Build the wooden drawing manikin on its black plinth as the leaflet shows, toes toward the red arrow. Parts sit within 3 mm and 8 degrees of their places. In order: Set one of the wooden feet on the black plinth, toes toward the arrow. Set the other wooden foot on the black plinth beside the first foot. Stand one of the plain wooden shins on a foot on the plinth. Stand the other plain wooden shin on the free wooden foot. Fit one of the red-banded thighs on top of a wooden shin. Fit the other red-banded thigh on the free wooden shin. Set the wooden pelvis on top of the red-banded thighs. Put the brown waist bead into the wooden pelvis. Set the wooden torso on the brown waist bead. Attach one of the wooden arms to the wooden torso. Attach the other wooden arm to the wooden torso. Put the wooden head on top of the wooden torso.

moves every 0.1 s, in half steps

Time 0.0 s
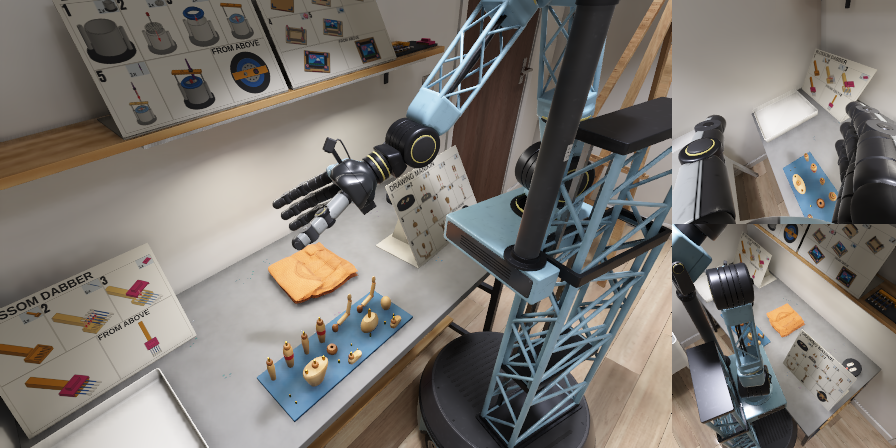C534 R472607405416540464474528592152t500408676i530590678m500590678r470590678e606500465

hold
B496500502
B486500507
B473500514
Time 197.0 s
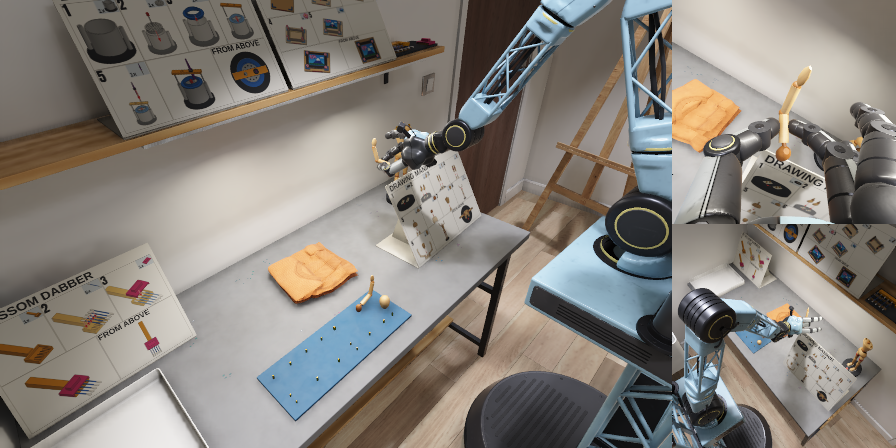C534 R527636529433551553541466585007t500483675i530595676m500514678r470594676e630507454

R512492545500478503500
R510492546500478503500
R510492546500478503500
R513492547500478503500
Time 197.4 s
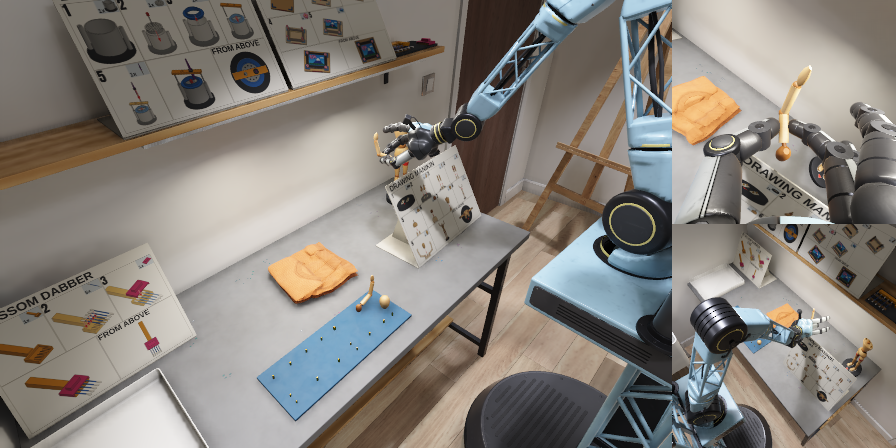C534 R530635538425551542528467590007t500483675i530595676m500514678r470594676e637508464

R513490547500478503500e532514549
R512490548498478501500e533516550
R510492549498478501500
R513492550500478503500
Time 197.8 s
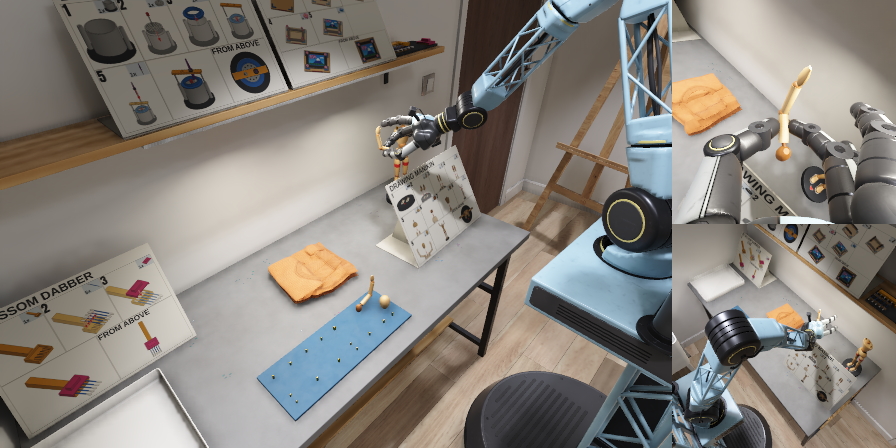C534 R532633547419551530514467593007t500483675i530595676m500514678r470594676e644511474

R514492551500476503500
R512492555500474503500e513526550
R512492560500472503500e493526546
R511494565500470500500e478530549
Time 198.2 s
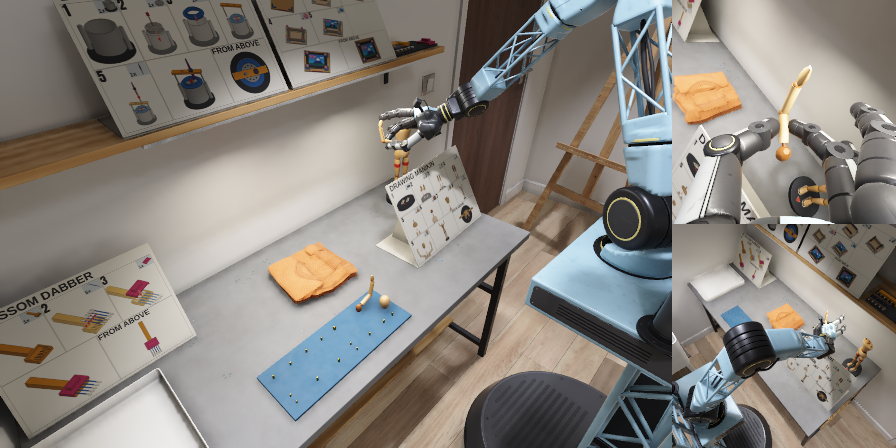C534 R535631559414550514497467594007t500483675i530595676m500514678r470594676e647517484

R511492575500468500500e479540561
R514494590498472501500
R515496602
R515496609
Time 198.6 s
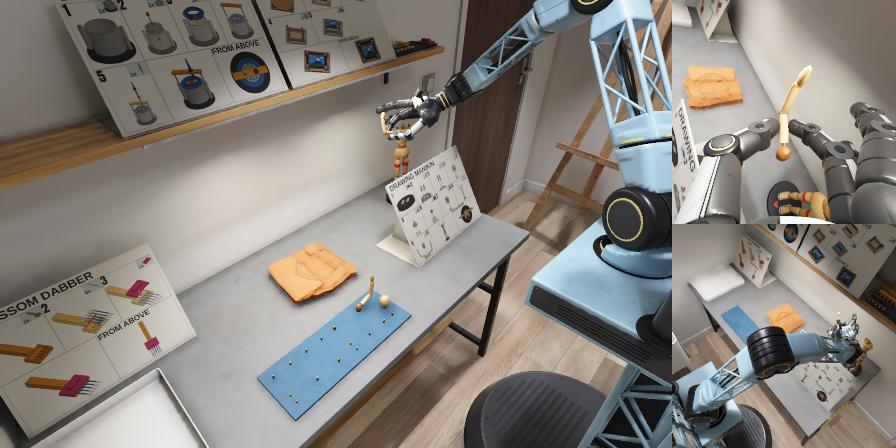C534 R538630577413550498480468593007t500483675i530595676m500514678r470594676e643526498

R511494610
R510496608
R509496604
R508498592e497550548
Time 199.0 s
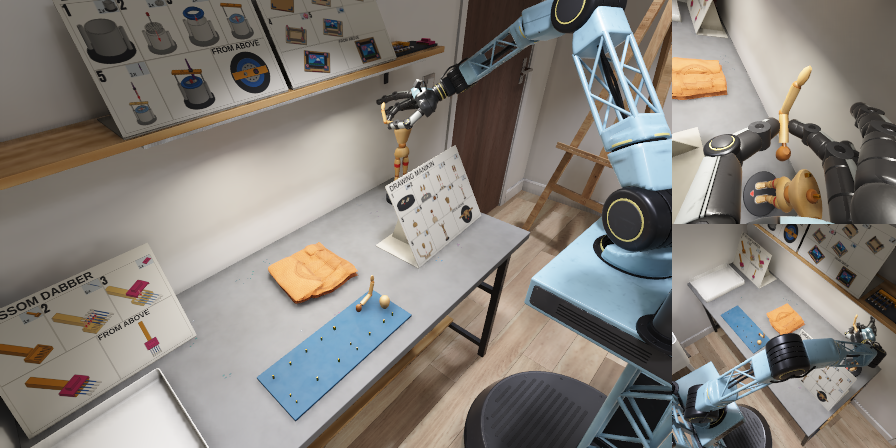C534 R540629599413550498479468593007t500483675i530595676m500514678r470594676e641537510

R507502576e500546542
R507508556
R502516530
R500518510
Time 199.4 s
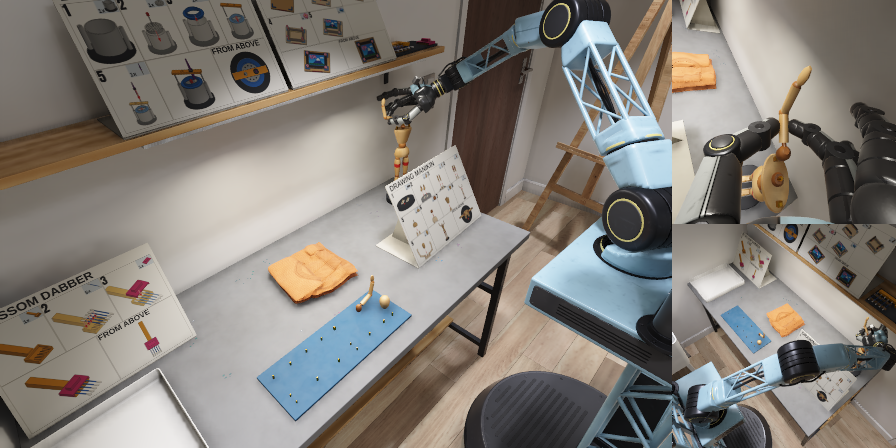C534 R541631612413550498480468593007t500483675i530595676m500514678r470594676e640545517

hold
hold
R500498500
hold
R500502500
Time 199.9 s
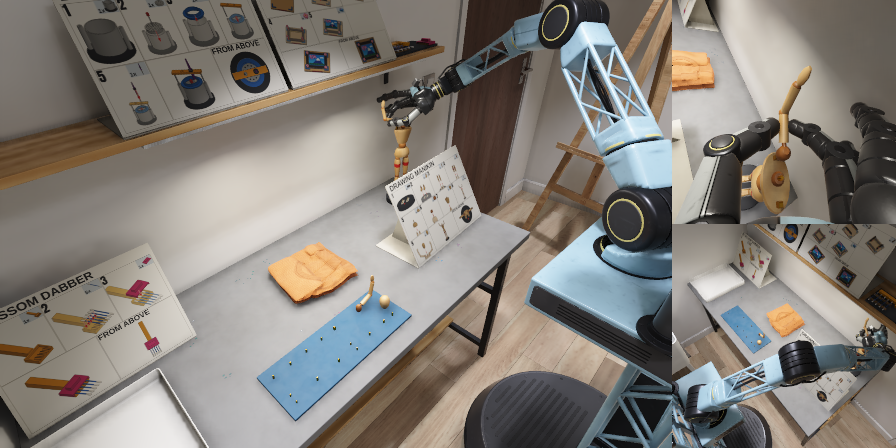C534 R541632612413549499480468593007t500483675i530595676m500514678r470594676e640546517

R503502498500502503500
R502504496
R500506497
R499508498
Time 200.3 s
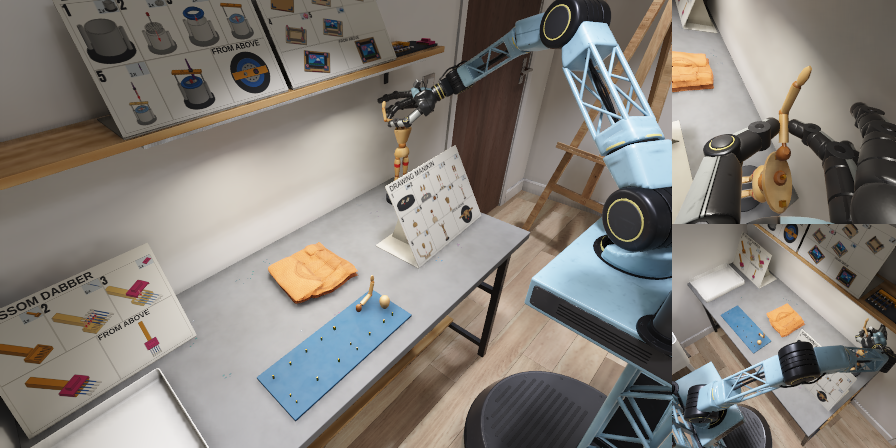C534 R541633612412548499482468593007t500483675i530595676m500514678r470594676e641546518

R500510500
R502508499
hold
R500500500
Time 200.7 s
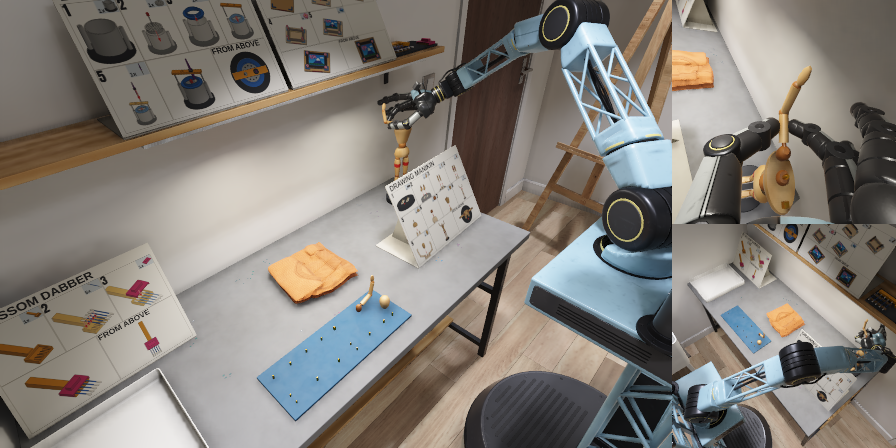C534 R541634611412548499481468593007t500483675i530595676m500514678r470594676e641546518

hold
R500500500
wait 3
R500502500
R500506500
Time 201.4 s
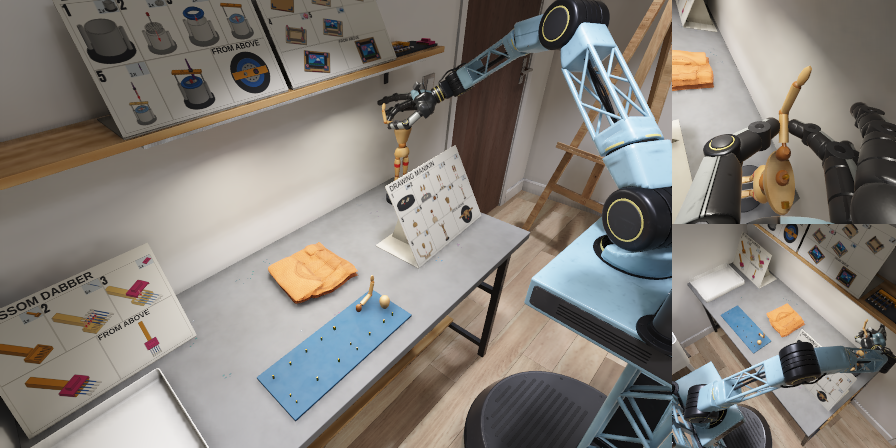C534 R541635612412548499481468593007t500483675i530595676m500514678r470594676e641546518

R500510500
R500508500
hold
hold
Rt500511496m500481492
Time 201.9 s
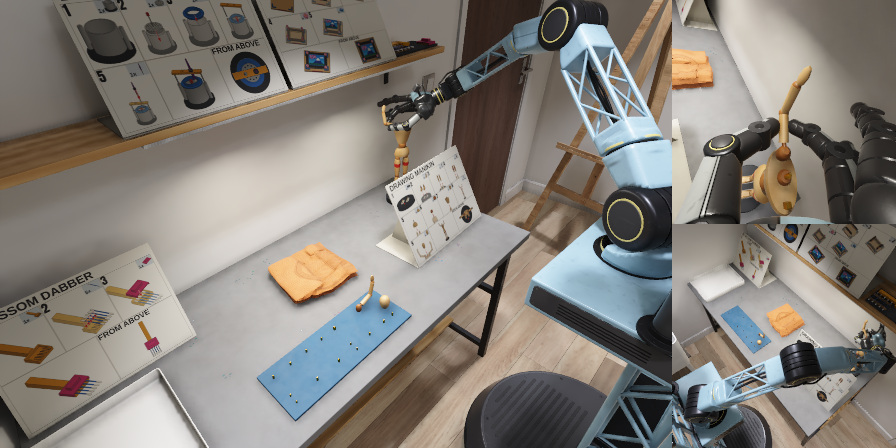C534 R541636612412548499481468593007t500483675i530595676m500514678r470594676e640547519

Rt500505498m500491497
Rt500499500m500499500
Rm500501500
hold
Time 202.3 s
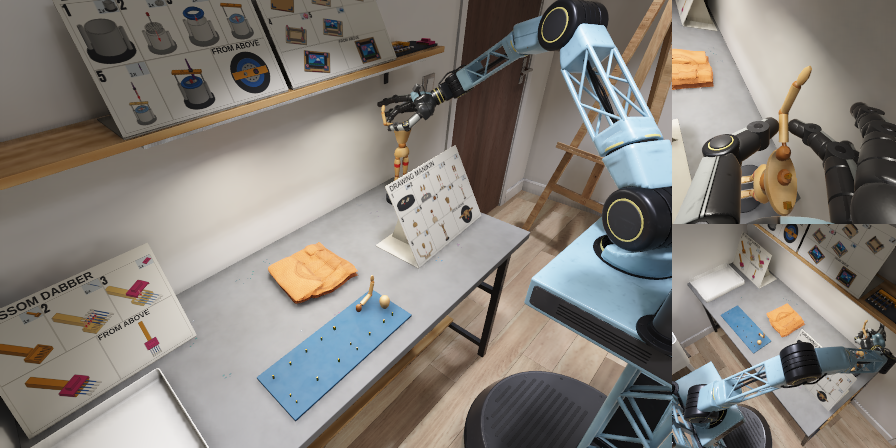C534 R541636612412548499481468593011t500481676i530595676m500516679r470594676e640547519

Rt500499499m500501499
Rt500498500i500504498m500502499r500504498
Rt500495500m500505499
Rm500504500
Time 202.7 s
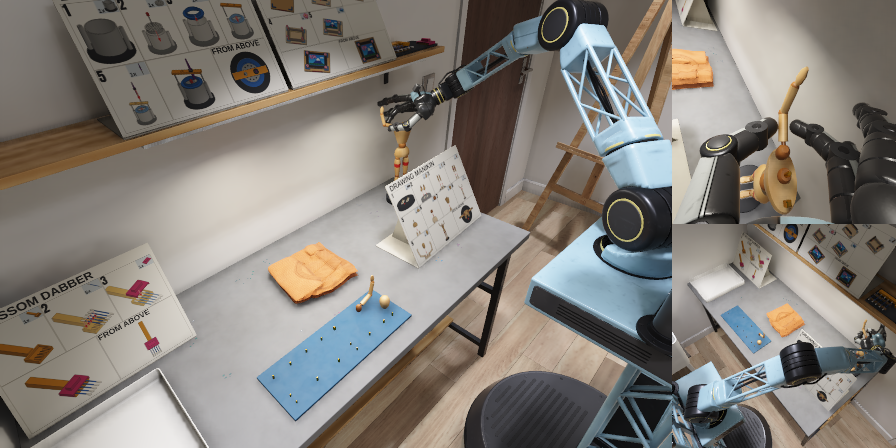C534 R541636612412548499481468593017t500479676i530598674m500519678r470597674e640547519

Rt500498500i500511494r500511495
Ri500515492r500514492
R514492500i500515491r500519488
R533482499t500499500i500513491m500501500r500517488
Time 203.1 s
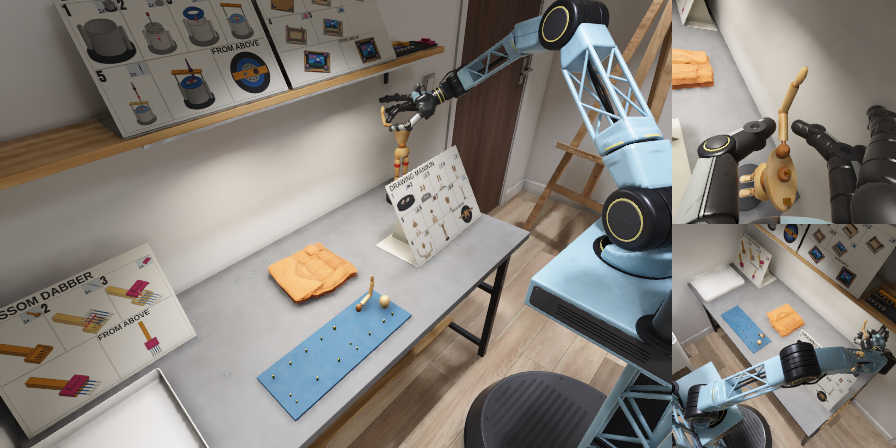C534 R543635612412548499481468593020t500477676i530613666m500520678r470614665e641547518

R557472487t500498500i500512491m500502500r500513491
R573468471498500501500i500509493e545458471
R573470447498502501500i500506495r500503497e548444454
R564476424497504500500e540434438
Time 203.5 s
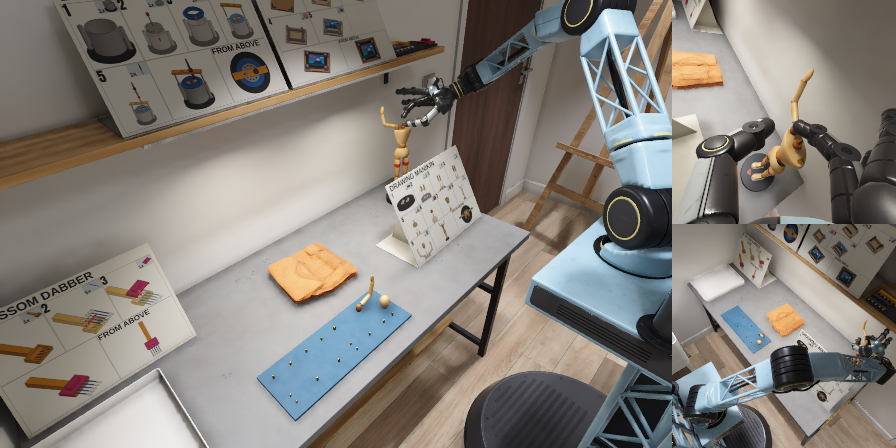C534 R557629604412548501484468593023t500475676i530623658m500522678r470623659e649538512

R534484403494512499500r500501499e525426421
R508490392490522500500r500503497
R484496389487528499500r500503497
R464500393487528499500r500505496
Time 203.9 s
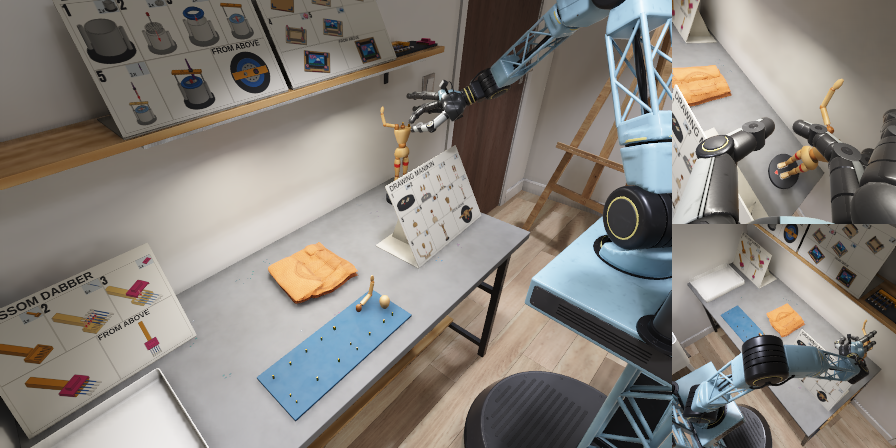C534 R558627582413548513500475597024t500475676i530624657m500522678r470620661e652522494

R452502397487528499500
R453504398488530501500r500505496
R455502400488528501500
R457506403488528501500
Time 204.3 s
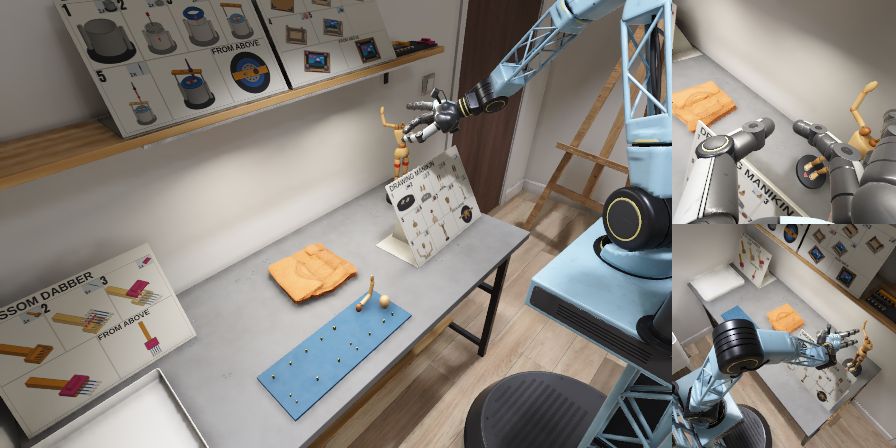C534 R549628561417548527521483596024t500475676i530624657m500522678r470624657e648512476

R457508411490526502500
R465510419491524504500
R467510425492522503500
R469512431492522503500
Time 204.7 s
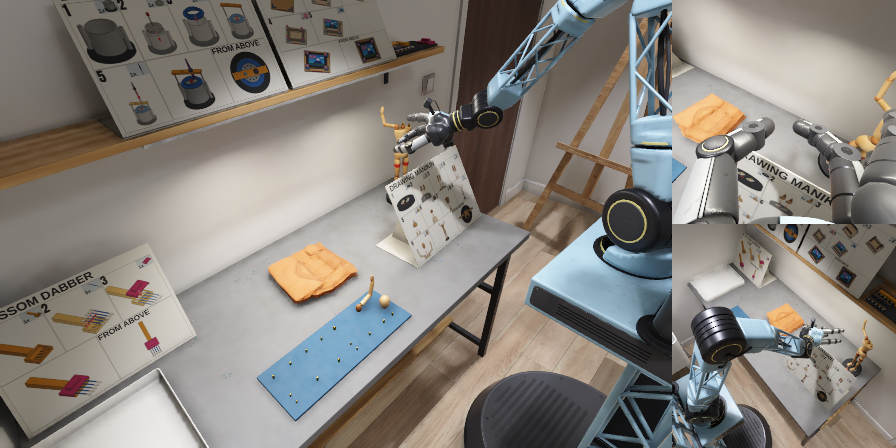C534 R541630545421549538538490592024t500475676i530624657m500522678r470625657e644507464

R469514431492520503500
R470516433493520505500
R471516435493520505500
R471514435493522505500
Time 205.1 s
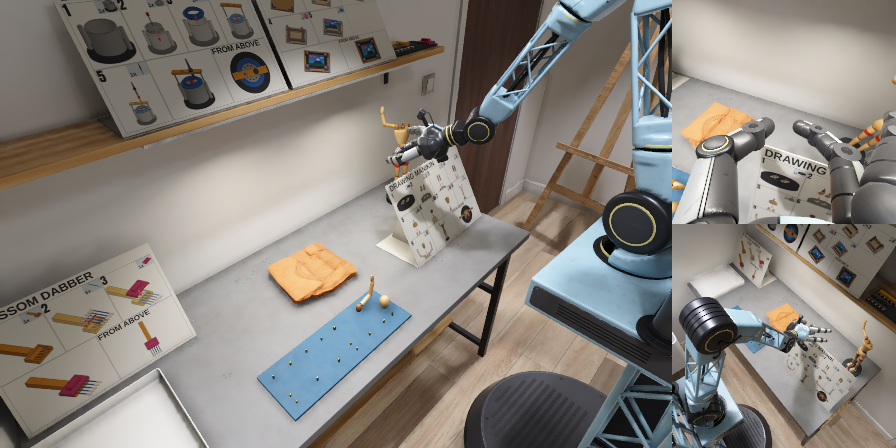C534 R535634531426548547552497585024t500475676i530624657m500522678r470625657e638506457

R471514435493522505500
R470516433493522505500
R469516431493522505500
R471516430495522503500
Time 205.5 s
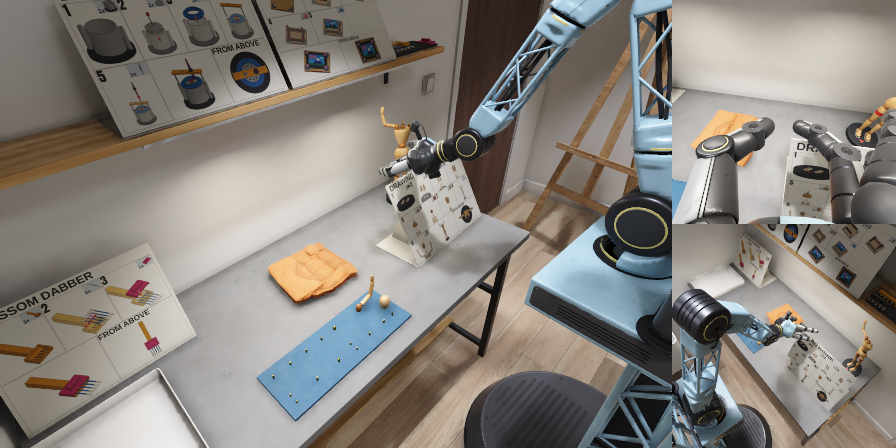C534 R529637516432548556565503576024t500475676i530624657m500522678r470625657e631505450

R471520427495522506500
R470524426495524506500
R469530421493526507500
R474542413494528509500
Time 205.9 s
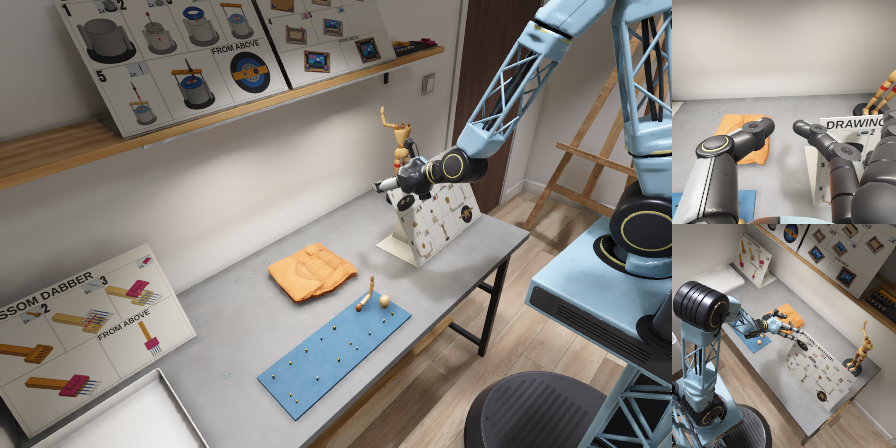C534 R523642500440548565577510563024t500475676i530624657m500522678r470625657e621507447

R479556410494530509500
R484566414495532511500
R490570416495532511500
R491574418495532511500
